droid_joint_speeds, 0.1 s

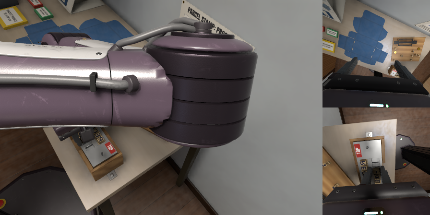R joints 93 50 -125 136 -64 -22 -87, 269 -181 88, 0 0 -100, -98 21 0, 25. L joints 134 13 -133 73 -76 49 144, 571 153 396, 0 0 -100, 9 -100 0, 110. Torso joints 789. Base. Camera 145 -501 635, 51 34 -79, 64 -76 8

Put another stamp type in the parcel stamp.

[0.10, 0.04, 0.06, 0.10, -0.10, 0.10, 0.08, 0.77, 0.00, 0.00, 0.00, 0.00, 0.00, 0.00, 0.00, 0.00, 0.001, 0.000, 0.000, 0.00]
